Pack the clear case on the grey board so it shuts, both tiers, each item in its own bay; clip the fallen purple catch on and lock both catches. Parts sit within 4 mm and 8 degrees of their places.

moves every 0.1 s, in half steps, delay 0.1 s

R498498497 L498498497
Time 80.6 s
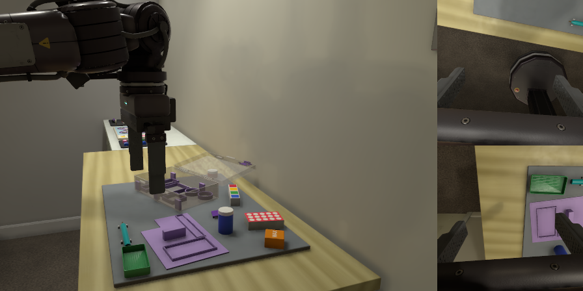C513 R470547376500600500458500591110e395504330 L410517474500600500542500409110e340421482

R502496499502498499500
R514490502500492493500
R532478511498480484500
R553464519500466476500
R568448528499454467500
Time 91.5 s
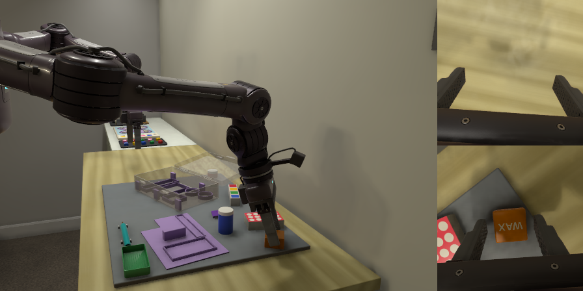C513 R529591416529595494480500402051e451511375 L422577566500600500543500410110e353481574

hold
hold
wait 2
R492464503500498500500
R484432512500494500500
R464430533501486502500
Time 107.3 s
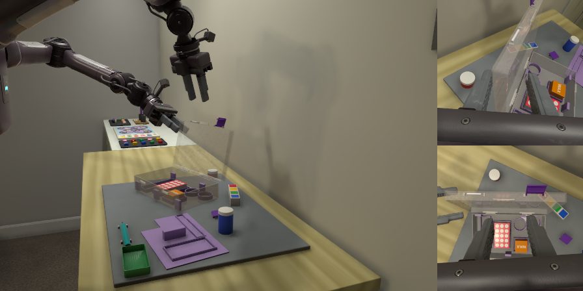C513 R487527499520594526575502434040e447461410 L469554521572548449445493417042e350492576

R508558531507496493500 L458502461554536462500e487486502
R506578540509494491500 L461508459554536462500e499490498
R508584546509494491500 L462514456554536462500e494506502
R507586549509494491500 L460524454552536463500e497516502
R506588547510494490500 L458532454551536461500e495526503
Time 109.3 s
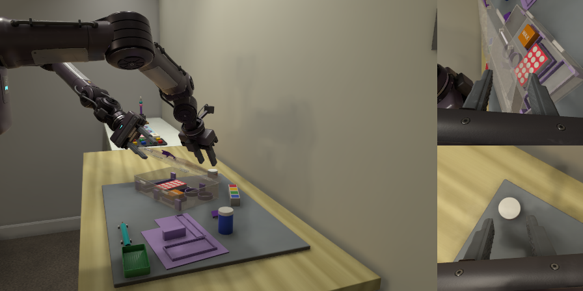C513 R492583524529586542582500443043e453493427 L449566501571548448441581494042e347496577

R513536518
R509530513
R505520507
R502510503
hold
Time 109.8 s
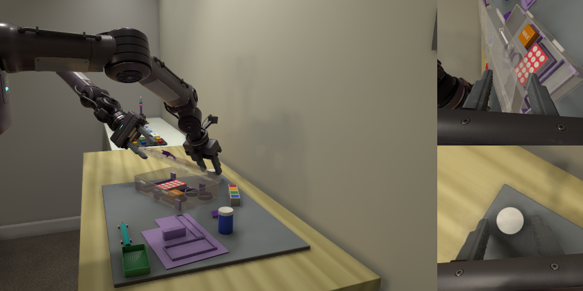C513 R495591528529586542582500443052e450500434 L449566501571548448441581494042e347496577

hold
R499498496502500499479
hold
R498498497
hold
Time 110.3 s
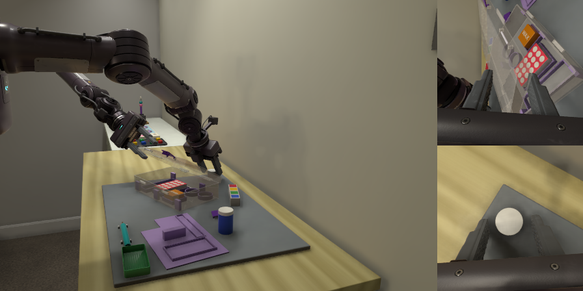C513 R495591528530586542582500443052e450500433 L449566501571548448441581494042e347496577

hold
hold
hold
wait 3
R498466497
R498432494
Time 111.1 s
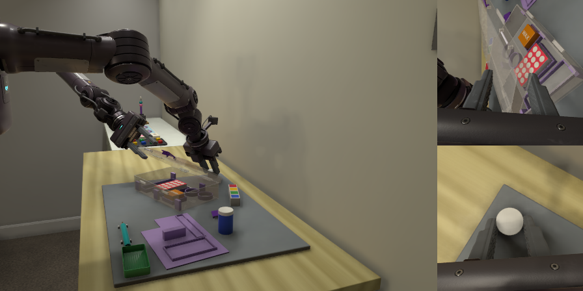C513 R495590528530586542582500443032e451498433 L449566501571548448441581494042e347496577

R498412487
R493408480498498501500 L502494499498498501500
R492404471498496501500 L513478511482488513500
R489408464500494500500 L525462524464476525500
R487412458500492500500 L533458536455468534500
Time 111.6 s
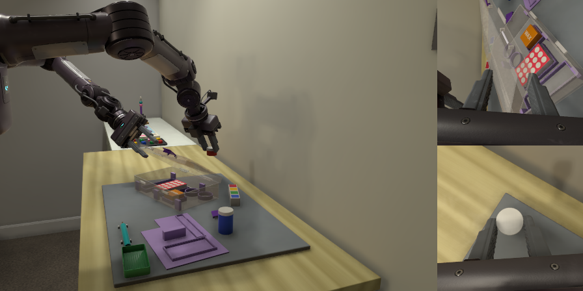C513 R494566523529586543583500444032e453483422 L451563503571548448437575482042e345495577

R488414455498492501500 L539460541451466537500
R488414452498492501500 L540470543446464538500
R487416453501492502500 L537480542446464538500
R487416453501494502500 L537486538447464540500
R485418452498494501500 L539490534447464540500
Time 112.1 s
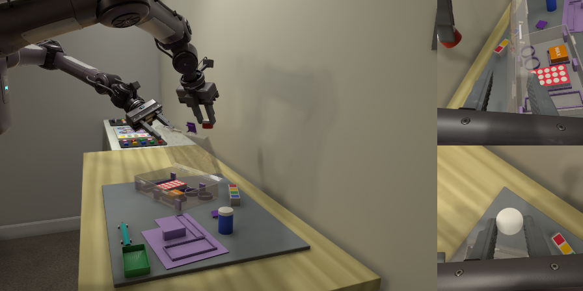C513 R490542511525586545587500451032e452471406 L462555515571548448432529433042e346496577

R488424455498492501500e486462463 L542498532448464537500e530508494
R489436461500492500500 L545502532448464537500
R491460470 L550510536446464538500
R492490479500498500500 L551518535448464537500
R491530477500494500500 L547526535454468535500
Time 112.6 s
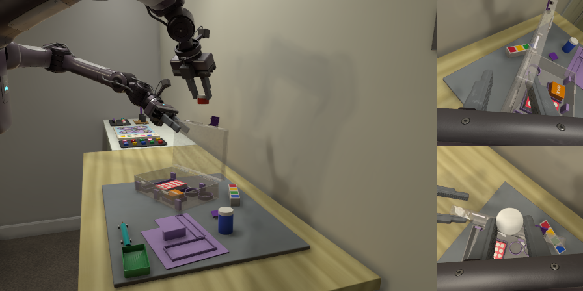C513 R487526501523586546590500456032e450465396 L475556525571548448460467414042e354500575

R488566472500492500500 L539528534462474529500
R483588466500490500500 L525522522472480520500
R481596462500488500500 L514514510484488512500
R479598461500488500500 L505506504493494505500
R479598461500488500500e506540471
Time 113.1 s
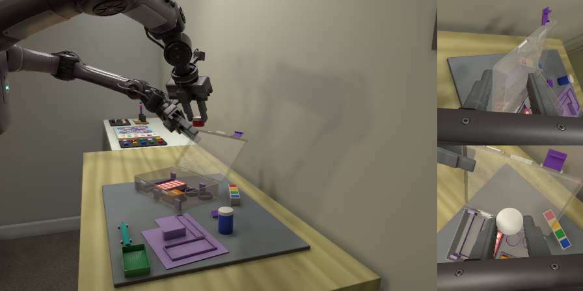C513 R484547493519586547593500464032e453476387 L483562532571548449486438423042e360505573

R484598467503490500500
R489596478503494500500
R494582487500496500500
R497558495
R496534498
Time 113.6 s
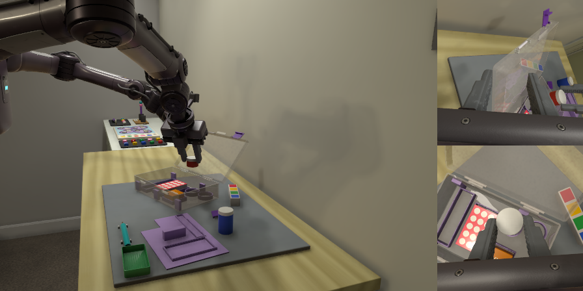C513 R481572487515586549596500471032e454486384 L484562532571548449487438423042e360505573

R498518497
hold
hold
hold
hold
hold
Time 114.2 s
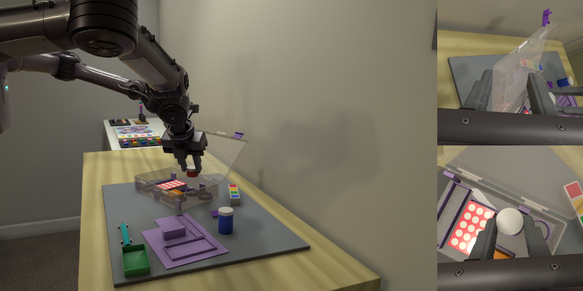C513 R481576486515586549596500470032e455487384 L484562532571548449487438423042e360505573

R498498501
hold
R497498500
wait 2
R498500497510500497500
R498506497520500493500
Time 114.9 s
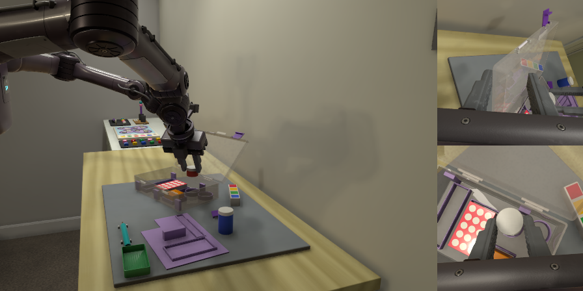C513 R481576487516584552596500471032e454488382 L484562532571548449487438423042e360505573

R498528494520502493500
R499546496514500495500
R499550498e504526509
R500542500e507514520
R498528501e505514514
